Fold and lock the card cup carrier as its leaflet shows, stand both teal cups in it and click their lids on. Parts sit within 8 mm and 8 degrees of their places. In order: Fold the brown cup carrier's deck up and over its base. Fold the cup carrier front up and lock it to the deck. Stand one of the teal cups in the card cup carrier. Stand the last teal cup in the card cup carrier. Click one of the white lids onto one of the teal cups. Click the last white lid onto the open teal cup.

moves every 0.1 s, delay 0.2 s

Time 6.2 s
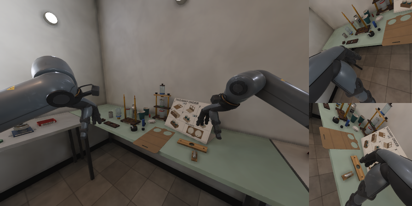C514 R564552355500600500484500599096t517487622i529606624m506607625r482607621e621549277 L444545344500600500516500401096t517513622i529394623m506393625r482393621e388542265 E491513

hold
R500499500 L500499500
R500496500e500496500 L500496500e500496500
R500492500e500492500 L500492500e500492500
R500488499e500487499 L500488499e500488500
R500484499e500484499 L500485499e500484500
R500481500e500481500 L500481500e500481500
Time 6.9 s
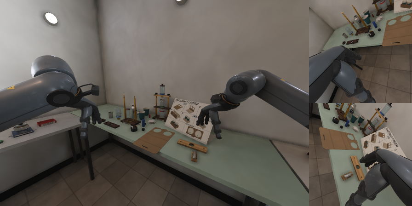C514 R564552355500600500484500599096t517487622i529606624m506607625r482607621e621549277 L444545344500600500516500401096t517513622i529394623m506393625r482393621e389542264 E491513

R500478500e499480502 L500478500e500479501
R500475500e499478502 L500474500e501477501
R500474500e499478502 L500474500e501477501
R500476500e499479502 L500477500e501478501
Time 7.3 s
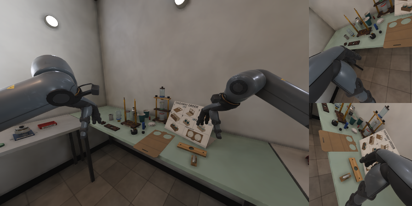C514 R564552355500600500484500599096t517487622i529606624m506607625r482607621e621549278 L444545344500600500516500401096t517513622i529394623m506393625r482393621e389541265 E491513

R500479500e500479500 L500479500e500479500
R500480500e500479500 L500480500e500480500
R500481500e500480499 L500480500e499480499
R500480500e500480500 L500480499e500480500
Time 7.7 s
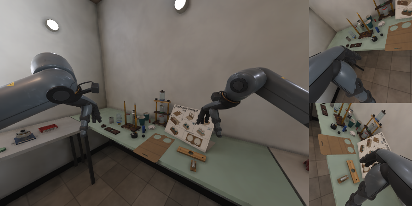C514 R564551355500600500484500599096t517487622i529606624m506607625r482607621e621549278 L444543344500600500516500401096t517513622i529394623m506393625r482393621e389541265 E491513

R500480500e500480500 L500480499e500480500
R500479500e500480500 L500479500e500480500
R500480500e500480500 L499480500e500480500
R500480499e500480500 L500480500e500480500
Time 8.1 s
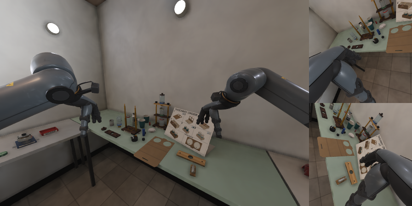C514 R564551356500600500484500599096t517487622i529606624m506607625r482607621e621549278 L444543344500600500516500401096t517513622i529394623m506393625r482393621e389541265 E491513

R500480499e500480499 L500480500e500480500
R500481500e500481500 L500481500e500481500
R500481500e500481500 L500481500e500481500
R500480500e500481500 L500481500e500481500
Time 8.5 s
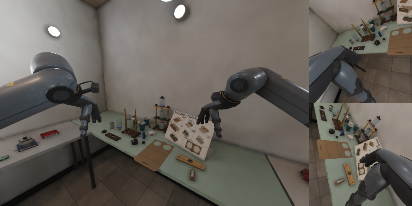C514 R564550355500600500484500599096t517487622i529606624m506607625r482607621e621549278 L444543344500600500516500401096t517513622i529394623m506393625r482393621e389541265 E491513

R500482500e500481499 L500482500e499482500
R500481500e500480500 L500480499e500480500
R500480500e500480500 L500480499e500480500
R500480500e500480500 L500480500e500480500
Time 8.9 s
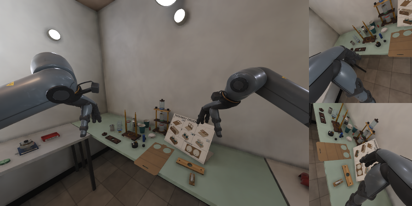C514 R564550355500600500484500599096t517487622i529606624m506607625r482607621e621549278 L444543344500600500516500401096t517513622i529394623m506393625r482393621e389541265 E491513

R500480499e500480500 L500480500e500480500
R500480500e500480500 L500480500e500480500
R500480500e500480500 L500480500e500480500
R500480500e500480500 L500480500e500480500
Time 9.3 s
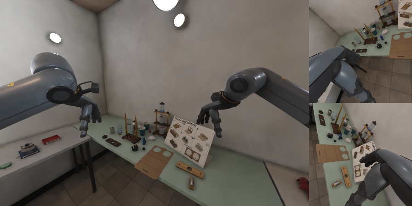C514 R564551355500600500484500599096t517487622i529606624m506607625r482607621e621549278 L444543344500600500516500401096t517513622i529394623m506393625r482393621e389541265 E491513

R499480500e500480500 L500480500e500480500
R499480500e500480500 L500481500e500480499
R500481499e500481500 L500481500e500481499
R500482499e501482499 L499482499e499482500
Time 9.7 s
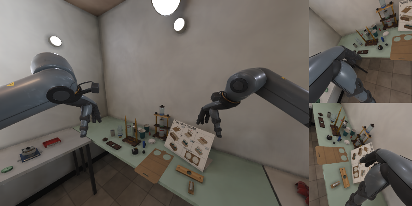C514 R564551356500600500484500599096t517487622i529606624m506607625r482607621e621549278 L444543344500600500516500401096t517513622i529394623m506393625r482393621e389541265 E491513

R500480500e500480500 L500480499e499481500
R500479500e500479500 L500479500e500479500
R500479500e500480500 L500479500e500479500
R500482500e501480499 L500481500e499480499
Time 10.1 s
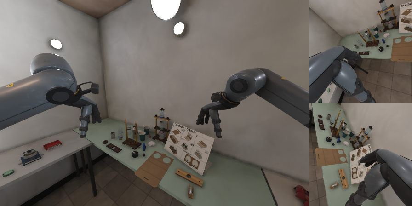C514 R563551355500600500484500599096t517487622i529606624m506607625r482607621e621549278 L444544344500600500516500401096t517513622i529394623m506393625r482393621e389541265 E491513

R500485500e502479496 L500485500e498481498
R500489500e502484497 L500489500e499486498
R500492499e501491499 L500493499e500493500
Le500497500
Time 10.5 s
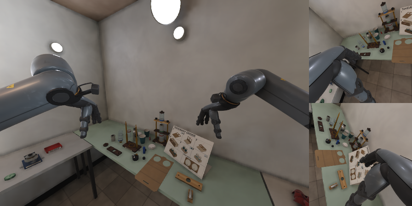C514 R564552355500600500484500599096t517487622i529606624m506607625r482607621e621549277 L444545344500600500516500401096t517513622i529394623m506393625r482393621e389541265 E491513

hold
hold
hold
R500499500 L500499500
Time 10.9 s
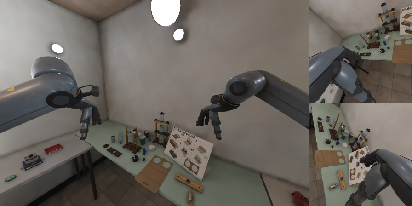C514 R564553355500600500484500599096t517487622i529606624m506607625r482607621e622549277 L444545344500600500516500401096t517513622i529394623m506393625r482393621e388542264 E491513

hold
R498501500500500501500
R492504500499498503500
R484509499497496506500
R476514499495495510500e499507505
R467518498493493515500e499511506
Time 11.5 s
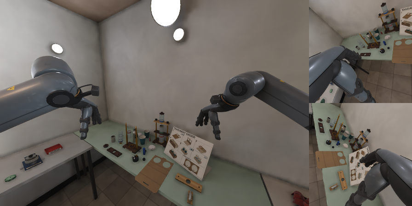C514 R562553355498600499483501599096t517487622i529606624m506607625r482607621e621550278 L444545344500600500516500401096t517513622i529394623m506393625r482393621e388542265 E491513

R459521495491492520500e498518509
R453521492488492524500e497523511
R448519489485493528500e496525511
R446515486482494532500e495528511
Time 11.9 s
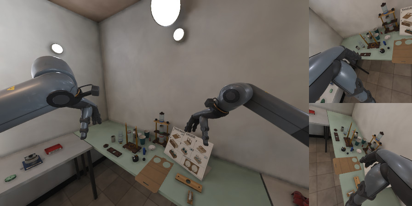C514 R548561354478597488473506596096t517487622i529606623m506607625r482607621e621555281 L444545344500600500516500401096t517513622i529394623m506393625r482393621e389542265 E491513

R445510484477496535500e495532508
R448504486472499539500e493537507
R454497491468503541500e491542505
R462493499463506542500e490544502
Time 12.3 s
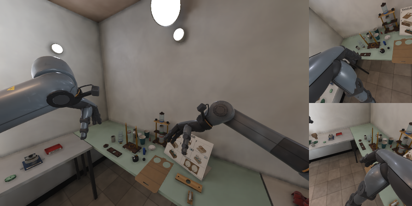C514 R523566347441571462460515590096t517487622i529606623m506607625r482607621e618567286 L444545344500600500516500401096t517513622i529394623m506393625r482393621e388542264 E491513

R472493509456509543500e488546498
R482497523450512542500e486547495
R490506536443514541500e484547491
R497522546437516538500e483546488
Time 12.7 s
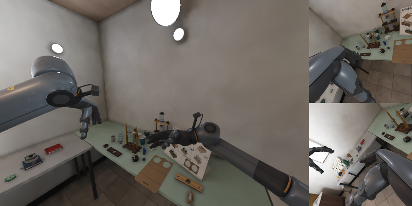C514 R506562346414498449451534580096t517487622i529606623m506607625r482607621e614585287 L444545344500600500516500401096t517513622i529394623m506393625r482393621e388542264 E491513

R499541552431515534500e482542486
R498559551426514532500e480537487
R493572542423512529500
R488581527424509525500
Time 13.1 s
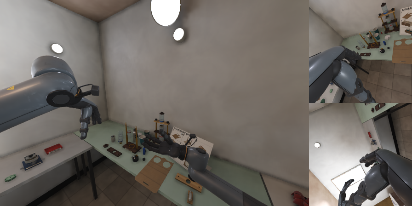C514 R504568367432427506437563546096t517487622i529606623m506607625r482607621e607603283 L444545344500600500516500401096t517513622i529394623m506393625r482393621e388542264 E491513

R483583512426508522500
R480579497429508519500
R479572484432508517500
R480564473437509513500
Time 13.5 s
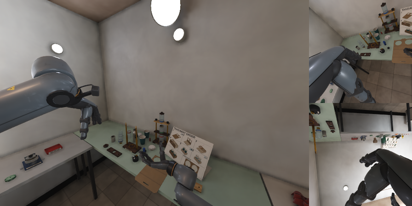C514 R501602382464461585415551488096t517487622i529606623m506607625r482607621e598615280 L444545344500600500516500401096t517513622i529394623m506393625r482393621e389542264 E491513

R482555465442510509500e487506505
R485546461447510506500e489503506
R487537458452510504500e490503505
R489530456456510502500e490503504
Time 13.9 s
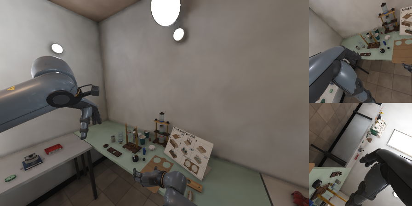C514 R493634372477542588405509471096t517487622i529606623m506607625r482607621e592619280 L444545344500600500516500401096t517513622i529394623m506393625r482393621e389542264 E491513

R492523457461510499500e491503504
R494516460465509497500
R496512464470508496500
R497508468475506496500
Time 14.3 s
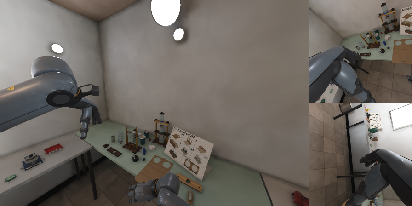C514 R488649352486587547401491487096t517487622i529606623m506607625r482607621e588620282 L444545344500600500516500401096t517513622i529394623m506393625r482393621e389542264 E491513

R498505473480505496500
R499503478484504496500
R500501484488503497500
R500500490493502498500
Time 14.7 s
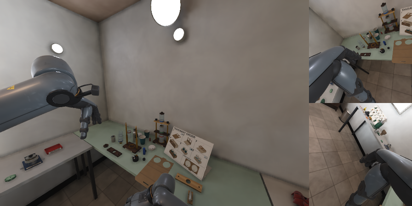C514 R487653336494599512400494501096t517487622i529606623m506607625r482607621e585621283 L444545344500600500516500401096t517513622i529394623m506393625r482393621e389542264 E491513

R500500496497501499500
hold
hold
R500500500
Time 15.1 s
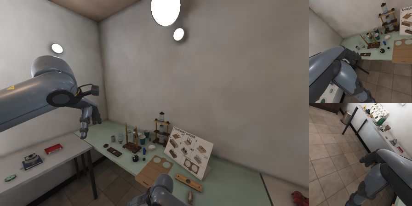C514 R486653331497600500400497505096t517487622i529606623m506607625r482607621e584622283 L444545344500600500516500401096t517513622i529394623m506393625r482393621e389542265 E491513

B502500501
B507500504
B515500508
B522500512
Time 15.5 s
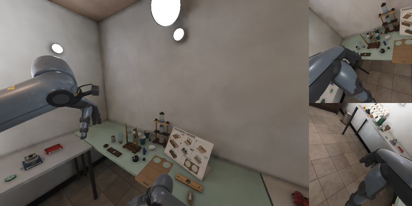C514 R486653331497600500400497505096t517487622i529606623m506607625r482607621e583622283 L444545344500600500516500401096t517513622i529394623m506393625r482393621e389542265 E491513

B529500515
B536501519
B542501523
B548501525
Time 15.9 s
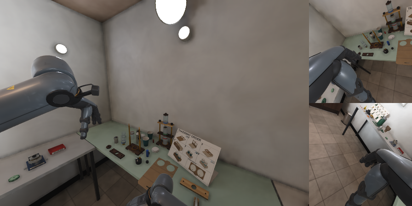C514 R486653331497600500400497505096t517487622i529606623m506607625r482607621e584622281 L444545344500600500516500401096t517513622i529394623m506393625r482393621e389542264 E491513

B553501525
B558502529
R499501502 B561502531
B565502532
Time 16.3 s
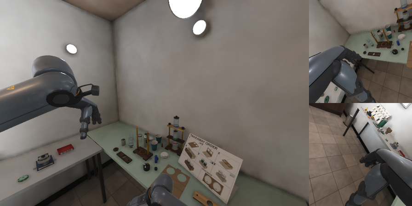C513 R486653331497600500400497505096t517487622i529606623m506607625r482607621e584622280 L444545344500600500516500401096t517513622i529394623m506393625r482393621e389542263 E491513

B567502532
L499500500 B569502534
B570502535
B570502535
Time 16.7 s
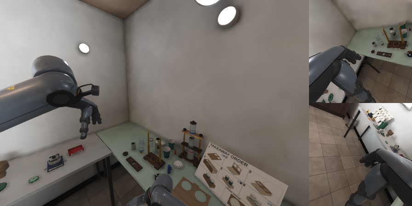C514 R486654331497600500400497505096t517487622i529606623m506607625r482607621e585622278 L444545344500600500516500401096t517513622i529394623m506393625r482393621e390542262 E491513

B569502535
B568502534
B566502533
B563502532
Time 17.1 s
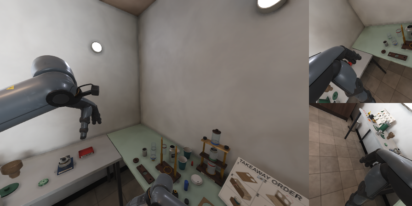C514 R486654331497600499400497505096t517487622i529606623m506607625r482607621e585622278 L444545344500600500516500401096t517513622i529394623m506393625r482393621e390542262 E491513

B559502530
B556502527
B550502524
B544501521
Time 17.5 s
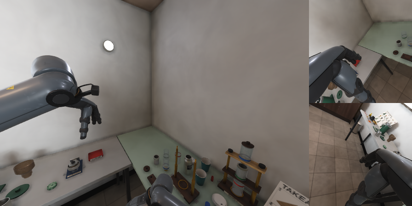C514 R486654331497600499400497505096t517487622i529606623m506607625r482607621e585622279 L444545344500600500516500401096t517513622i529394623m506393625r482393621e389542262 E491513

B538501518
R501499498 B532501515
B525501512
R501499498 L501499498 B518501508
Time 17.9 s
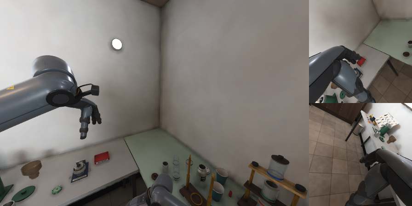C514 R486654331497600499400498505096t517487622i529606623m506607625r482607621e584622280 L444545344500600500516500401096t517513622i529394623m506393625r482393621e389542263 E491513

B510501504
B503501501
B500501495
B500501488
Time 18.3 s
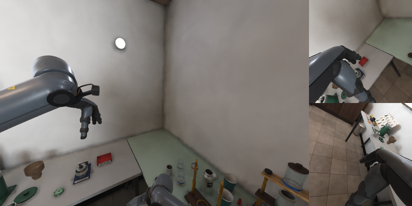C514 R487654331498600499400498505096t517487622i529606623m506607625r482607621e584622282 L444545344500600499516499401096t517513622i529394623m506393625r482393621e389542264 E491513

B500501479
L501501502 B500501469
R501501502 B500501461
B500501454
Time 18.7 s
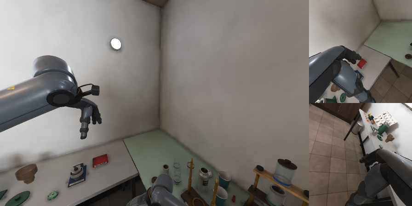C514 R487653331498600500400498505096t517487622i529606623m506607625r482607621e583622284 L444545344500600500516500401096t517513622i529394623m506393625r482393621e388542264 E491513

L502499499 B500501448
R501499499 B500501442
L501500500 B500501436
R501500500 B500501431
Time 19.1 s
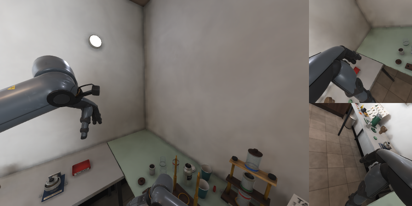C514 R487654331497600500400497505096t517487622i529606623m506607625r482607621e582622285 L444545344500600500516500401096t517513622i529394623m506393625r482393621e388542262 E491513

B501501426
B501501422
B501501418
B500501417
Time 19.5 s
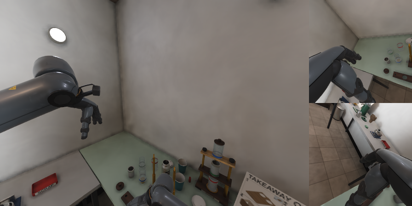C514 R487654331497600500400497505096t517487622i529606623m506607625r482607621e582622285 L444545344500600500516500401096t517513622i529394623m506393625r482393621e388542261 E491513

L501499499 B500501417
B501501417
B501501417
R500500500 B501501418
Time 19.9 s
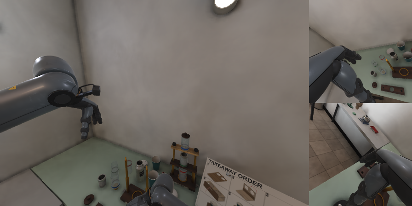C514 R487654331497600500400497505096t517487622i529606623m506607625r482607621e582622285 L444545344500600500516500401096t517513622i529394623m506393625r482393621e387542261 E491513

B501501419
B501501423
B501501427
B501501432
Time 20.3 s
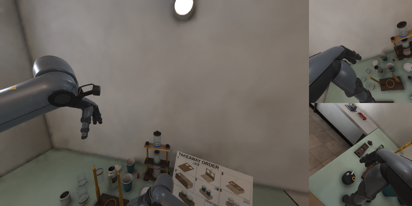C514 R487654331497600499400497505096t517487622i529606623m506607625r482607621e582622285 L444545344500600500516500401096t517513622i529394623m506393625r482393621e388542261 E491513

B501501438
B501501443
L499500499 B501501451
R499500499 B501501457
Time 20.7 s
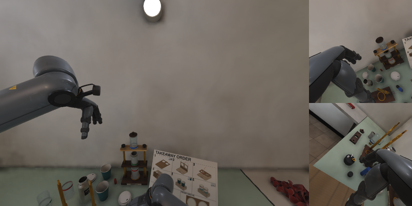C514 R487654331497600500400497505096t517487622i529606623m506607625r482607621e582622284 L444545344500600500516500401096t517513622i529394623m506393625r482393621e388542263 E491513

B501501465
B501501473
L498500499 B501501481
R499500500 B501501489
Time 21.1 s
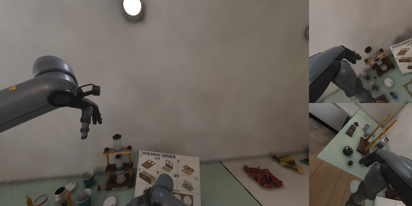C514 R487654331497600500400497505096t517487622i529606623m506607625r482607621e583622283 L444545344500600500516500401096t517513622i529394623m506393625r482393621e388542264 E491513

R498500500
hold
hold
hold
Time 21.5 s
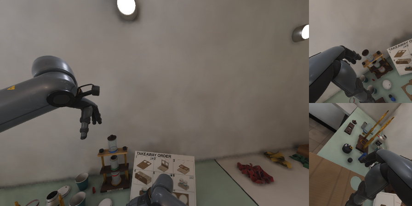C514 R486654331497600500400497505096t517487622i529606623m506607625r482607621e583622283 L444545344500600500516500401096t517513622i529394623m506393625r482393621e389542265 E491513

hold
B500500500 E500501
E504514
E511542
E520576
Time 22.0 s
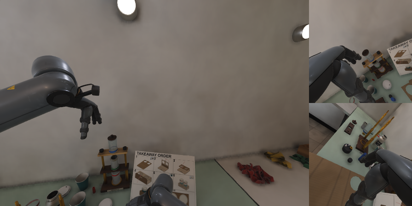C514 R486654331497600500400497505096t517487622i529606623m506607625r482607621e583622283 L444545344500600500516500401096t517513622i529394623m506393625r482393621e389542265 E491513

E527602
E529611
E526599
E518569
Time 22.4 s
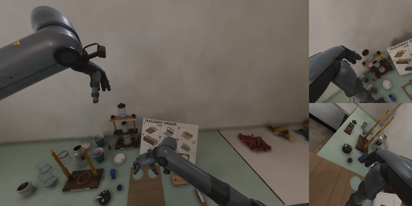C532 R495647333497600500401497513096t517487622i529606623m506607625r482607621e588615277 L454538350500600500507500400096t517513622i529394623m506393625r482393621e392535275 E495531

hold
hold
hold
hold
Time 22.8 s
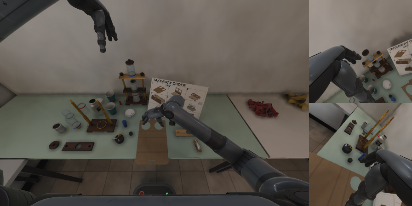C549 R503641336497600500402497520096t517487622i529606623m506607625r482607621e591609273 L463533356500600500500500400096t517513622i529394623m506393625r482393621e396529286 E500548

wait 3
Rm500497500
Rm500480498r501487502
Rm500453484r503461495
Ri500499500m500444461r505439469
Rm500460455r504449451
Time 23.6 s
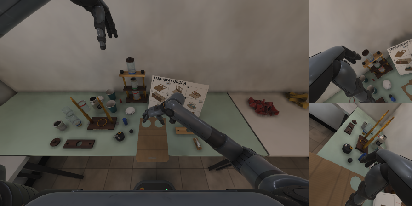C549 R503641336497600500402497520096t517487622i529606623m506601624r482604622e591609273 L463532356500600500500500400096t517513622i529394623m506393625r482393621e396529286 E500549

Rm500484467r501474457
hold
Rr500498492
Rr500500495
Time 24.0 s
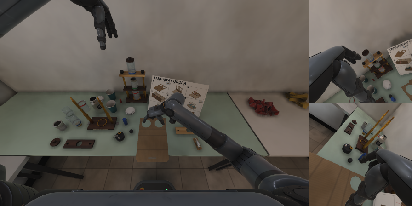C549 R503641336497600500402497520071t517487622i529605624m506544579r487540578e591609273 L463532356500600500500500400096t517513622i529394623m506393625r482393621e396529286 E500549

Rr500501496
Rr500501497 Lr501513502
Lr504545493
Lr505561469
